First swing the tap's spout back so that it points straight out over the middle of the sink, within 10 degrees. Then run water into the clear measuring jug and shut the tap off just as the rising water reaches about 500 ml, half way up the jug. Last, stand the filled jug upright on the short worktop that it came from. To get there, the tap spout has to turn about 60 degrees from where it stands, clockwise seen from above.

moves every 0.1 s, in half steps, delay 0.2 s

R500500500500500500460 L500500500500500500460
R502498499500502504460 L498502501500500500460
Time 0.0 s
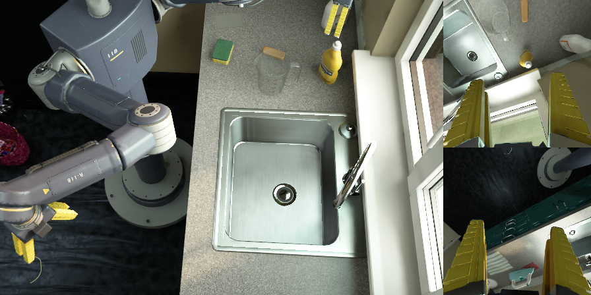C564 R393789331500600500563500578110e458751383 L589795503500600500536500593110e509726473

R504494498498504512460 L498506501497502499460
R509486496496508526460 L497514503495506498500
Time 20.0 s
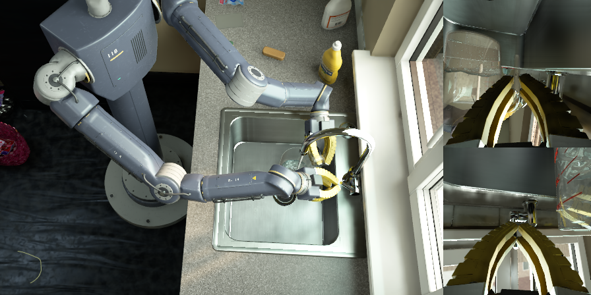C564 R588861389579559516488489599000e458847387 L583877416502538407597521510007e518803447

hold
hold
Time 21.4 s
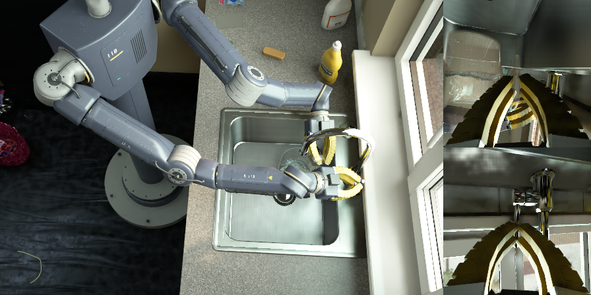C564 R605856389588545514491487599000e469839398 L583877416502538407597521510007e517803447

R497496497501502502524
R483490492
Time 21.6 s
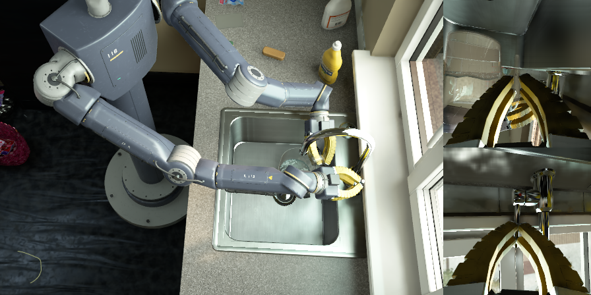C564 R605856389588545514491487599000e469839398 L583877416502538407597521510007e517803447

R462478482500500500500 L500490504
R441470469 L497480508
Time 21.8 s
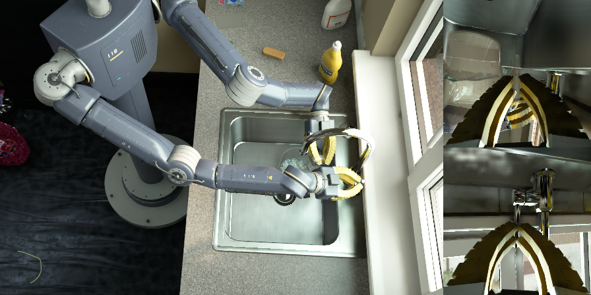C564 R605856389588545514491487599000e468839398 L583877416502538407597521510007e517803447

R434468448 L496466515
R435470430500500500540 L492452521
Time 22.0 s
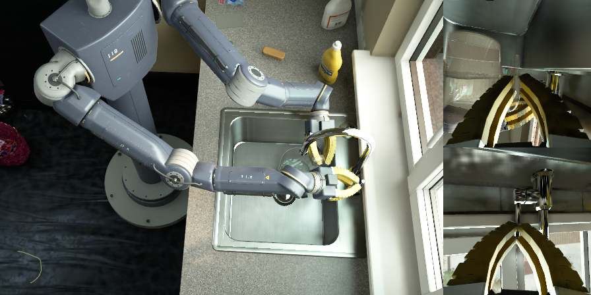C564 R602854387588545513492487599002e466842395 L583877416502538407597521510007e517802447

R433466425500500500540 L491440530498502505500
R428466429501498502539 L491434534
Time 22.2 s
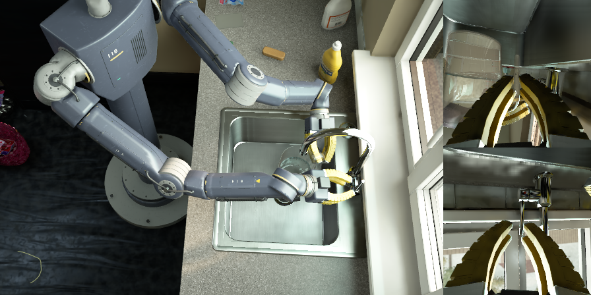C564 R595851382588545513492488599027e460845388 L583874417502538407597521511007e517800447

R430466439 L491438545
R438470448 L489448555498504505500
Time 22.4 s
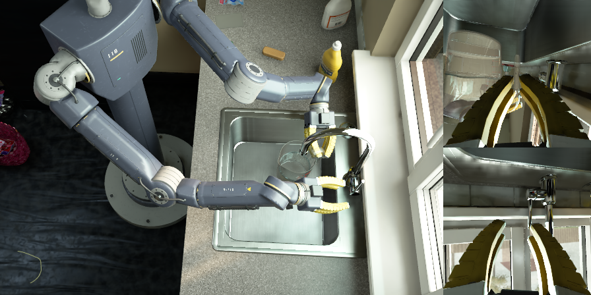C564 R588847375588545513492488599054e455846382 L582868420502538407597521511007e516796446

R454478465500500500500 L486464574e539450535
R472486480 L483480588497506503500e555450552
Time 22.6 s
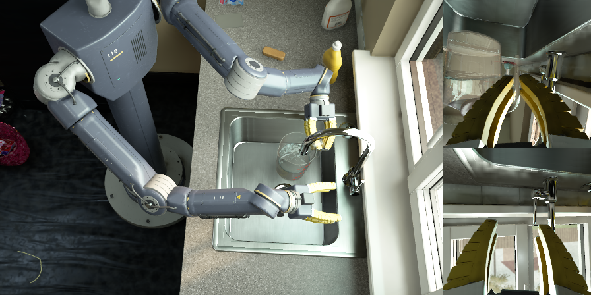C564 R580844368588545513492487599081e449846376 L581862424502538407597522510007e517791446

R488494492 L484492599497506503500e565452565
R496496495 L483498601498506505500e572456576
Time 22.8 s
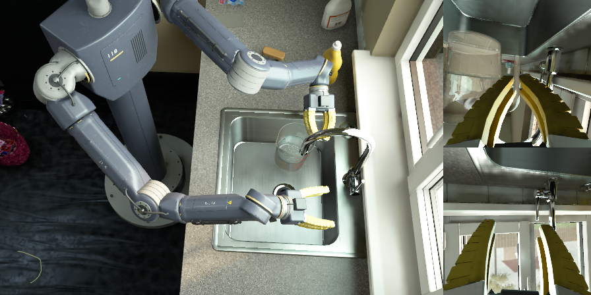C564 R575841364588545513492487599081e445847372 L579858431500538407597522509007e519786449

L482500604498506505500e571458585
L482500604498506505500e569462590
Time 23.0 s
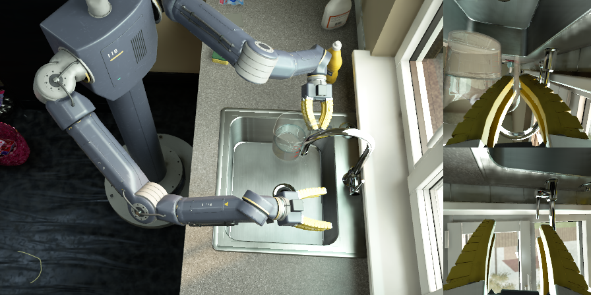C564 R574840363588545513492487599081e443847371 L578857441499538407597521508007e525781454

L481500602498506505500e566466593
L481500602498508505500e562468597
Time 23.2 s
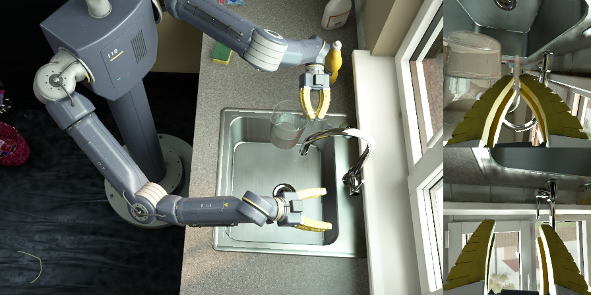C564 R573840362588545513492487599081e443847370 L576857451498537407598521506007e532777462

L482500604e559474601
L482500604498506505500e553476603
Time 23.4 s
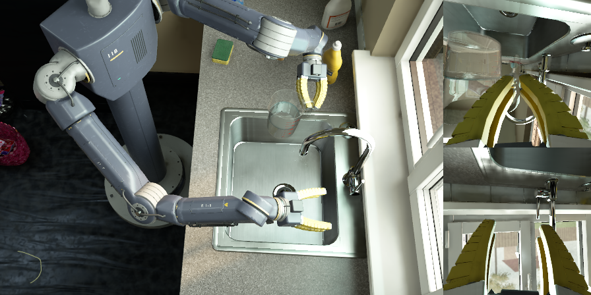C564 R574840363588545513492487599081e443847370 L574857462496537407598521504007e538773471

L479500603500506504500e547482604
L480500600500506504500e541484600
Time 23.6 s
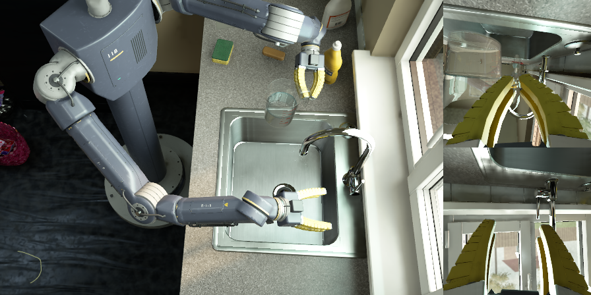C564 R574840363588545513492487599081e443847371 L573857472494537407598521502007e544770480

L484500590498506505500
L487504575
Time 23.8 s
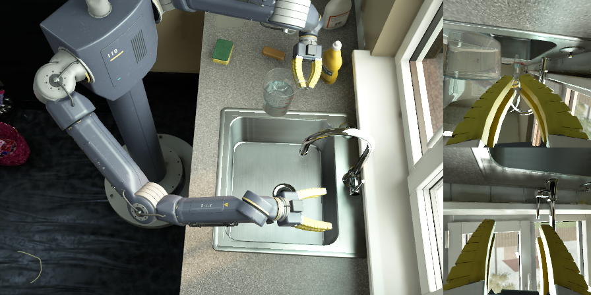C564 R574840363588545513492487599081e443847371 L571858482492537407598521500007e549768490

L493514553
L496522532500502504500
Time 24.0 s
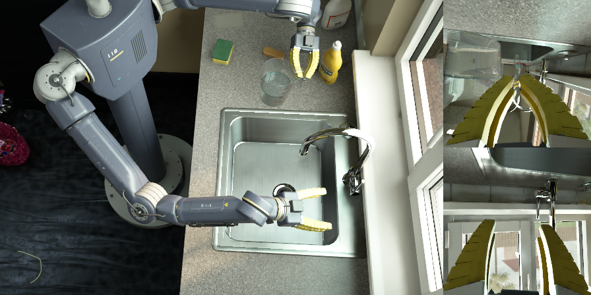C564 R573840363588545513492487599081e443847370 L569858492491537408598521499007e553767500

L501528513
L502526504
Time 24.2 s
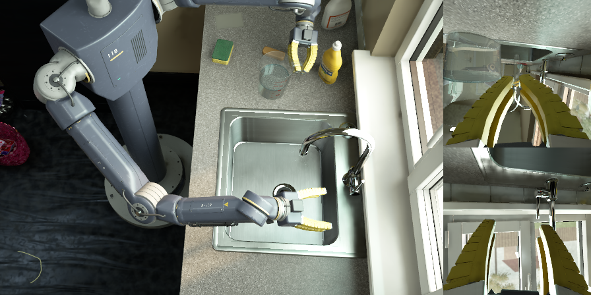C564 R574840363588545513492487599081e444847371 L568859498490537408598521498007e555768506

L500522500
L500514500
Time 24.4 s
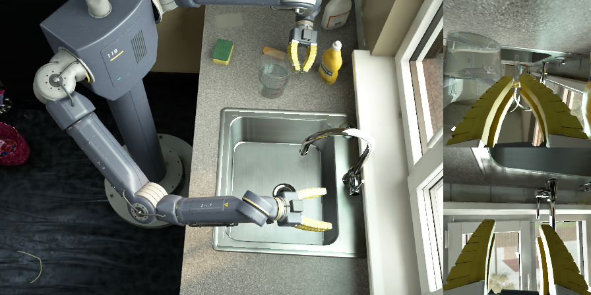C564 R574840363588545513492487599081e443847371 L569862500489537408598521497007e556770507

L500508500
L500504500500500504524
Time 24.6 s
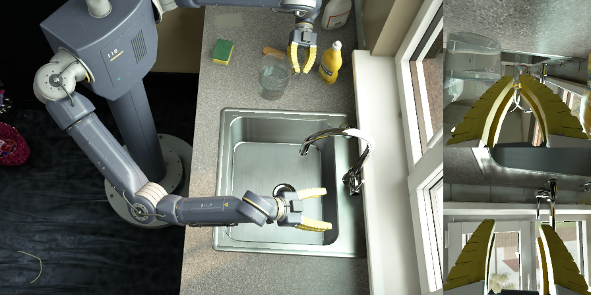C564 R574840363588545513492487599081e444847371 L569865500489537408598521497007e557773507

hold
hold
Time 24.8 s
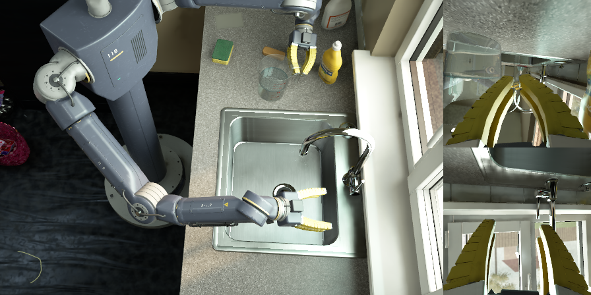C564 R574840363588545513492487599081e444847371 L569866500489537408598522497007e557774507

L498502501
L499502503
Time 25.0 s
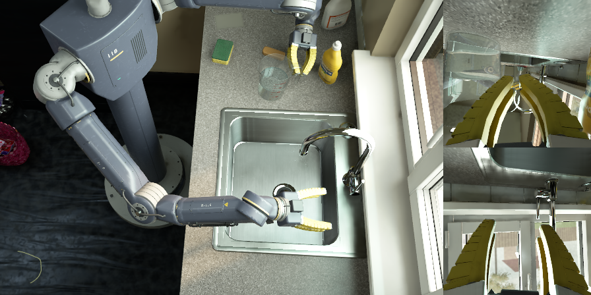C564 R574840363588545513492487599081e444847371 L569866499489537408598522497007e557774507

L501502513
L502500525500500500500
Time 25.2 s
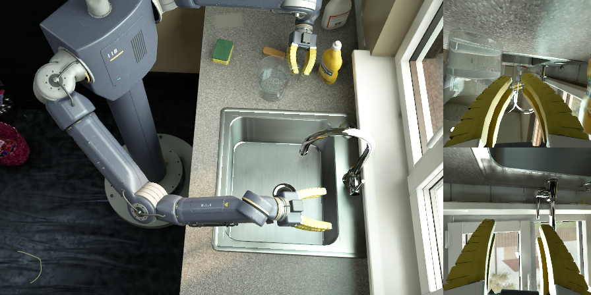C564 R573840363588545513492487599081e444847371 L569866500489537408597523497023e557774507

L505494541
L506480550500500500513
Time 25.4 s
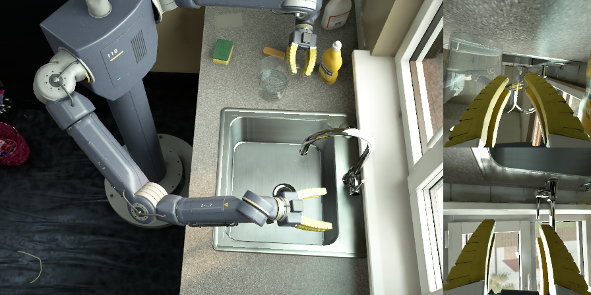C564 R574840363588545513492487599081e444847371 L569866500488537408597523497031e557775508

L502448540
L498416525
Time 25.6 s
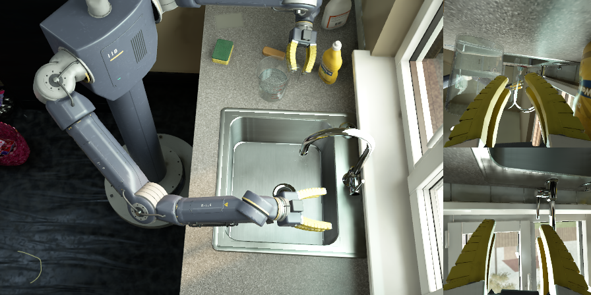C564 R574840363588545513492487599081e444847371 L569866504489537408597523497031e558774512

L494402511
L494408507
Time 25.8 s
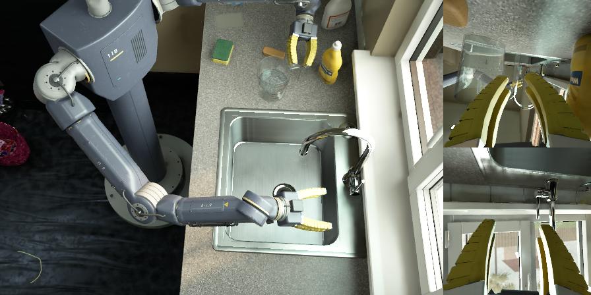C564 R574840363588545513492487599081e443847370 L570862509488537408597523497031e558770516

L495432504
L496458502
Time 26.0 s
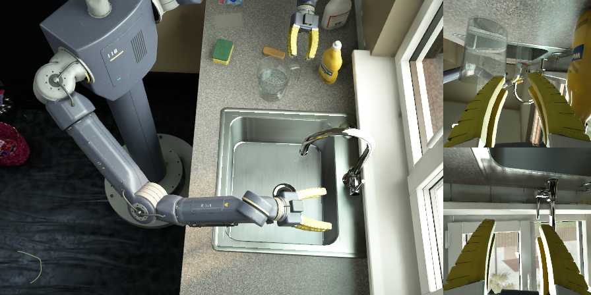C564 R573840362588545513492487599081e443847371 L569851511489537408597523497045e555761517

L498482501
hold
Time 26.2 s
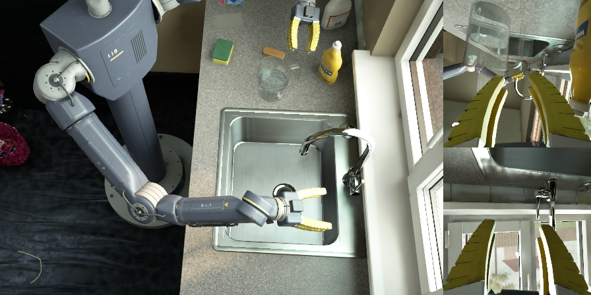C564 R573840363588545513492487599081e444847371 L569843511489537408597523497045e553754517

hold
hold
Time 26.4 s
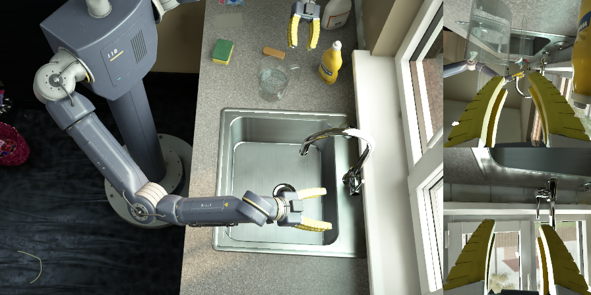C564 R574840363588545513492487599081e444847371 L568841511489537408597523497045e552752518

hold
hold
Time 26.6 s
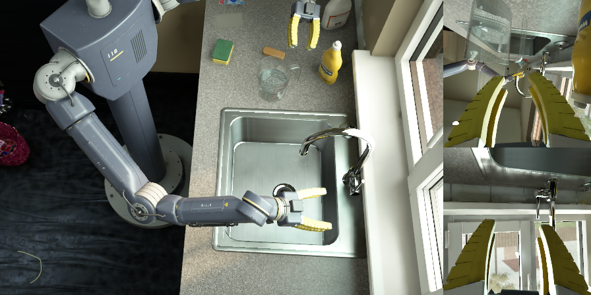C564 R574840363588545513492487599081e444847371 L568841511488537408597523497045e552752518

hold
hold
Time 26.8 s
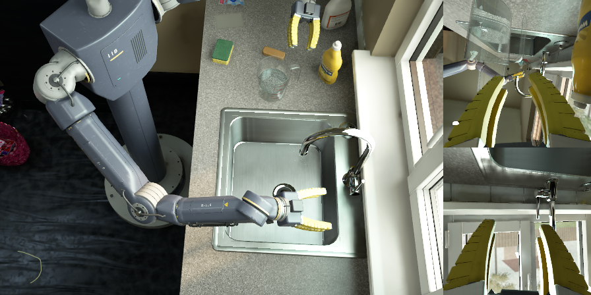C564 R573840363588545513492487599081e444847371 L568841511488537408597523497045e552752518

hold
hold
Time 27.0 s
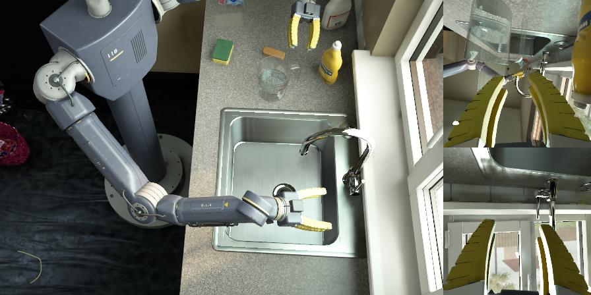C564 R574840363588545513492487599081e444847371 L568841511488537408597523497045e552752518

hold
hold
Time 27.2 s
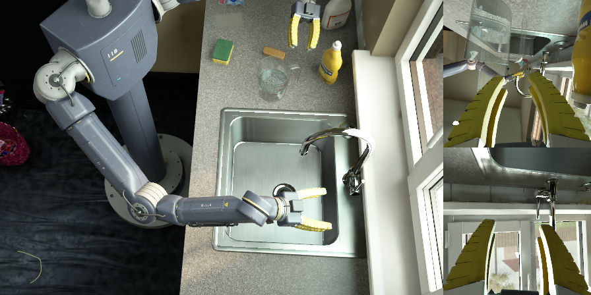C564 R573840363588545513492487599081e444847371 L568841511488537408597523497045e552752518

hold
hold
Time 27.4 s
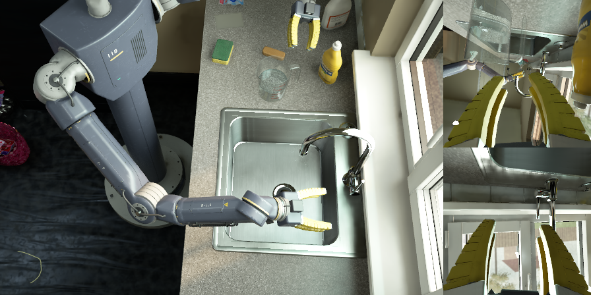C564 R573840363588545513492487599081e444847371 L568841511488537408597523497045e552752518

hold
hold
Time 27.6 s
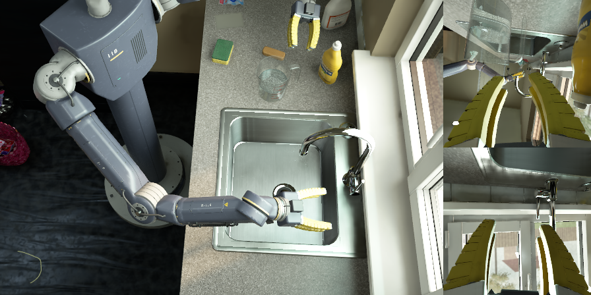C564 R573840363588545513492487599081e444847371 L568841511488537408597523497045e552752518

hold
hold
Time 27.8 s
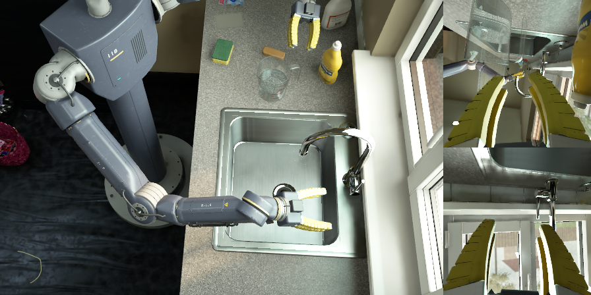C564 R573840363588545513492487599081e444847371 L568841511488537408597523497045e552752518

done
